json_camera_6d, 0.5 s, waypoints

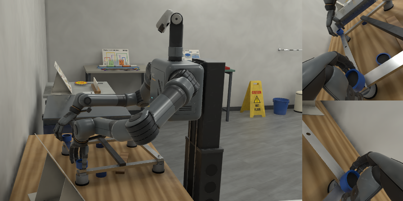R -461 198 1862, -2 97 24, -77 13 -63, 58, tips 16 9 124, 27 84 125, 6 84 125, -16 84 121. L -310 280 1520, -2 98 21, 45 20 -87, 58, tips 16 -9 123, 27 -83 124, 6 -84 125, -16 -84 121. Base. Camera 712, 3 -98 -22
{"right": {"position": [-0.461, 0.198, 1.862], "rotation": [0.643, 0.197, -0.740, -0.765, 0.135, -0.629], "gripper": 0.058, "thumb": [0.016, 0.009, 0.124], "index": [0.027, 0.084, 0.125], "middle": [0.006, 0.084, 0.125], "ring": [-0.016, 0.084, 0.121]}, "left": {"position": [-0.310, 0.280, 1.520], "rotation": [0.892, -0.074, 0.446, 0.452, 0.197, -0.870], "gripper": 0.058, "thumb": [0.016, -0.009, 0.123], "index": [0.027, -0.083, 0.124], "middle": [0.006, -0.084, 0.125], "ring": [-0.016, -0.084, 0.121]}, "base": [0.000, 0.000, 0.000]}

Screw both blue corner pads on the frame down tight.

{"right": {"position": [-0.462, 0.196, 1.861], "rotation": [0.994, 0.002, 0.113, 0.109, 0.231, -0.967], "gripper": 0.058, "thumb": [0.016, 0.008, 0.124], "index": [0.026, 0.084, 0.125], "middle": [0.006, 0.085, 0.125], "ring": [-0.016, 0.085, 0.121]}, "left": {"position": [-0.309, 0.278, 1.522], "rotation": [0.156, -0.210, 0.965, 0.987, 0.058, -0.146], "gripper": 0.058, "thumb": [0.016, -0.009, 0.123], "index": [0.027, -0.083, 0.124], "middle": [0.006, -0.084, 0.125], "ring": [-0.016, -0.084, 0.121]}, "base": [0.000, 0.000, 0.000]}
